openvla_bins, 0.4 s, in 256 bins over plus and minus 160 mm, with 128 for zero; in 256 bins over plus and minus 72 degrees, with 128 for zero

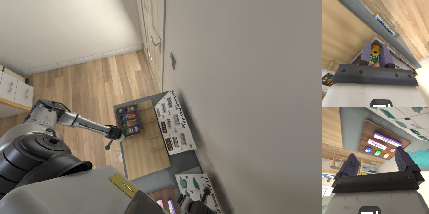R 128 488 582, -17 48 86, 79 59 -17, 94. L -304 226 898, 0 36 93, -74 -63 24, 25. Base. Camera 1796, 0 -36 -93

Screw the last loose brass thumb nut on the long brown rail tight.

128 128 128 128 128 128 255 128 128 128 128 128 128 107 128 128 128
